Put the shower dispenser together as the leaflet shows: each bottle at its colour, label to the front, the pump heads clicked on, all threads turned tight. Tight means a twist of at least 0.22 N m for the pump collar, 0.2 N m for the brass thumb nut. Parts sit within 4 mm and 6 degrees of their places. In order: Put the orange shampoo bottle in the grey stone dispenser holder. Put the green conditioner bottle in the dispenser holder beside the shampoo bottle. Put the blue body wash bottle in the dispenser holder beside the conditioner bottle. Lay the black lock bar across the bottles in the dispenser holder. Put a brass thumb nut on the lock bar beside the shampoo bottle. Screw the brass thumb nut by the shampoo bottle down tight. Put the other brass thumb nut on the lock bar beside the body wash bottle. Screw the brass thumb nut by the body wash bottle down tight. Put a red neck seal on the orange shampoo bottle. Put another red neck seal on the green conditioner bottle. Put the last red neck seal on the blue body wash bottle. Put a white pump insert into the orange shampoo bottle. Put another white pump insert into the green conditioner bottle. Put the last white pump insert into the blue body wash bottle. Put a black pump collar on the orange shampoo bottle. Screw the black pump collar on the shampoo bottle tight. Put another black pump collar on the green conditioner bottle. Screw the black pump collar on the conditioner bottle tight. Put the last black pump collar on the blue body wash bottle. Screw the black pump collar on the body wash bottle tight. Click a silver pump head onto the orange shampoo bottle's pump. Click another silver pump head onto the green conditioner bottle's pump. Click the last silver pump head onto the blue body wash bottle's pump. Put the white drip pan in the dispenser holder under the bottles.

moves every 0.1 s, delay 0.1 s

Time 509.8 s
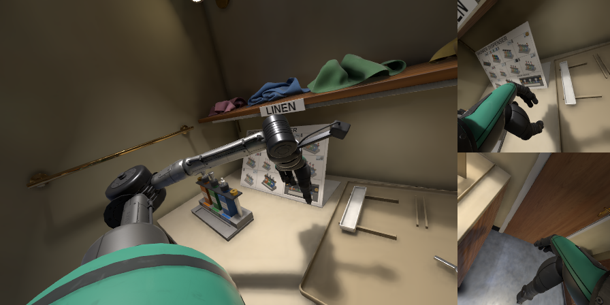C516 R592587208500600500592500540096t515488623i521606624m504606625r487607622l472604602e554583127 L538572349510599496464500407036t515479624i523428625m506428625r490460566l479461559e442541342 E567509

L550521461498521497500
L549521462498520497500e548547504
L549523462499518498500e548539499
L549523463499516498500
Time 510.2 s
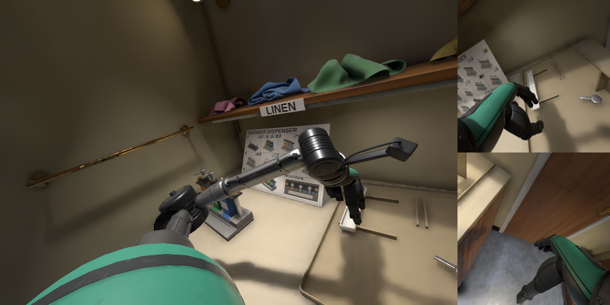C516 R592587208500600500592500540096t515488623i521606624m504606625r487607622l472604602e554583127 L558581333511599490439499421036t515479624i523428625m506428625r490460566l479461559e462561344 E567509

L548525464499514498500
L545526467499511498500
L538524473499507498500
L528519480
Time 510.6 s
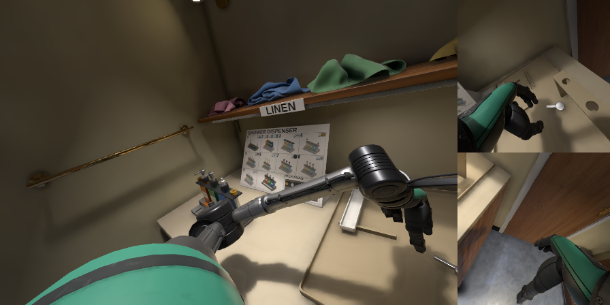C516 R592587208500600500592500540096t515488623i521606624m504606625r487607622l472604602e554583127 L578592317511599487424499434036t515479624i523428625m506428625r490460566l479461559e480572340 E567509

L516512489
L507505496
hold
hold
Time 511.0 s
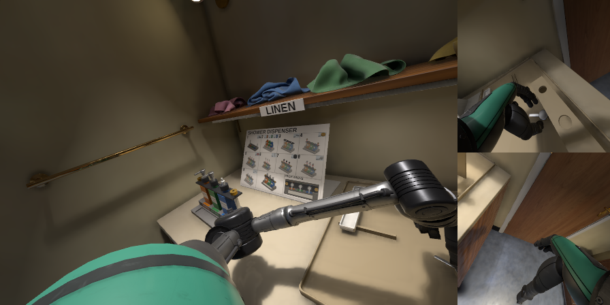C516 R592587208500600500592500540096t515488623i521606624m504606625r487607622l472604602e554583127 L583595314511598487424500435036t515479624i523428625m506428625r490460566l479461559e484575338 E567509

hold
hold
L501509499500499500500
L502518497500498500500
L503523496
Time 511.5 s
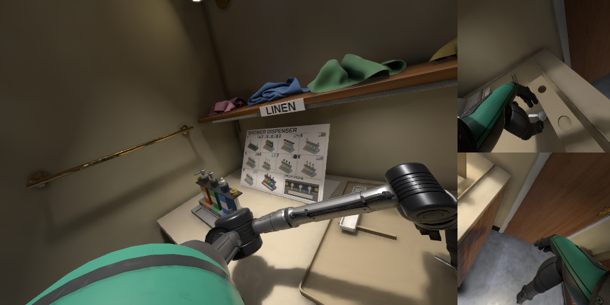C516 R592587208500600500592500540096t515488623i521606624m504606625r487607622l472604602e554583127 L583599314512598487425500434036t515479624i523428625m506428625r490460566l479461559e484576337 E567509

L502519497
L501511498
hold
hold
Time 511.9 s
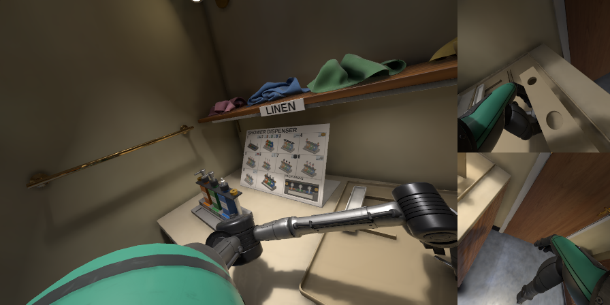C516 R592587208500600500592500540096t515488623i521606624m504606625r487607622l472604602e554583127 L584604313512598487425500433036t515479624i523428625m506428625r490460566l479461559e484578336 E567509

Lt500497500i500501500m500502500
Lt500491500i500507500m500508500
Lt500488500i500510500m500511500
Lt500490500i500510500m500511500
Lt501498500i501500500m500501500
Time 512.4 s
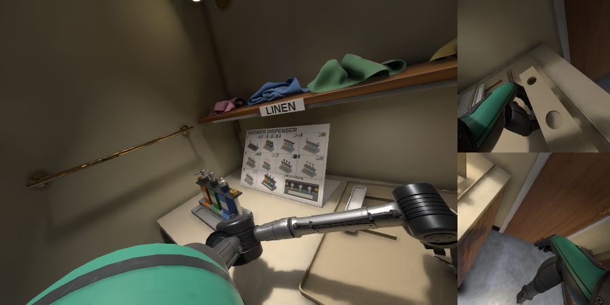C516 R592587208500600500592500540096t515488623i521606624m504606625r487607622l472604602e554583127 L584604313512598487425500433019t515471625i524437625m506436626r490460566l479461559e484578336 E567509

Lt502488496i499502499m500504498r500500498l500500498
L500500500t503477491i499507497m499508495r500500497
Lt502475490i498511496m499512494r500500497l501500497
Lt502475490i498514495m499515493r500500497
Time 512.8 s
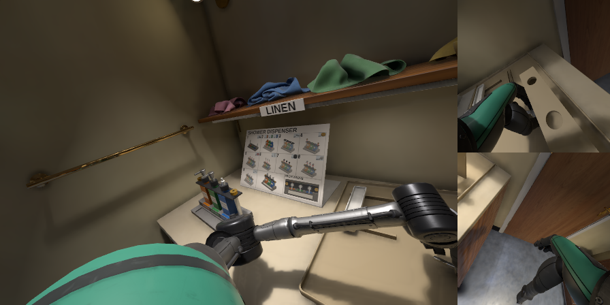C516 R592587208500600500592500540096t515488623i521606624m504606625r487607622l472604602e554583127 L584604313512598487425500433017t516467623i524435625m506435625r490460563l479461557e484578336 E567509

Lm500515494r500500497l501499498
Lt501476491i498514496r500500497l501499498
Li498513496r500500497l500500498
Lt501475490l500500498
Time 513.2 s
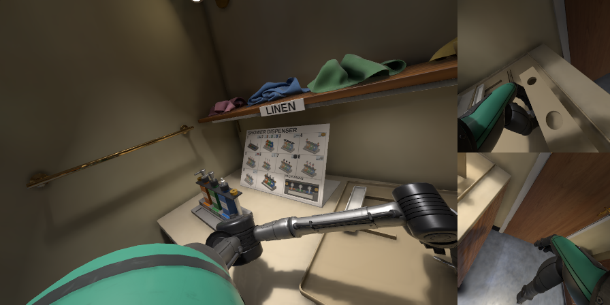C516 R592587208500600500592500540096t515488623i521606624m504606625r487607622l472604602e554583127 L584604313512598487425500433017t515468624i523436625m506436625r490460560l479460554e484578336 E567509

Lr500499497l500500498
L499494501
L497484502500498500500l500499498
L490474508500495500500
